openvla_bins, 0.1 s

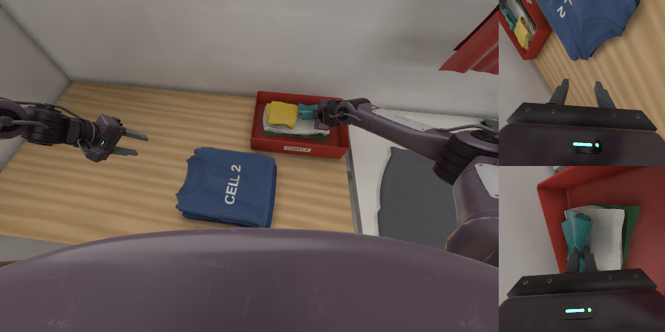R 292 -217 843, 8 -23 97, -9 97 24, 9. L -337 -64 594, 41 9 91, -65 73 22, 50. Base. Head 0 62. Camera 746, 0 -47 -88

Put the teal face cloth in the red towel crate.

127 130 131 120 127 128 10 128 128 128 128 128 128 115 128 128 128 128 128
